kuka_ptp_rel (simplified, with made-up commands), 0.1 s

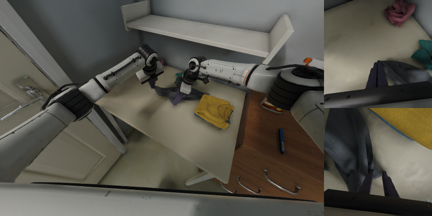R joints 85 15 -103 56 -75 63 -45, 598 -55 816, 5 27 -96, -99 14 -1, 30. L joints 68 10 -61 64 41 -85 79, 664 91 873, 40 3 -92, 53 -82 20, 2. Torso joints 347. Base. Head 3 52. Camera 145 4 1310, 62 3 -78, 5 -100 0

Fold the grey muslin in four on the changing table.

R: PTP_REL {A1 -0.03, A2 -0.12, A3 0.04, A4 -0.14, A5 0.02, A6 0.11, A7 -0.42}
R: GRIP(25.0)
L: GRIP(3.8)
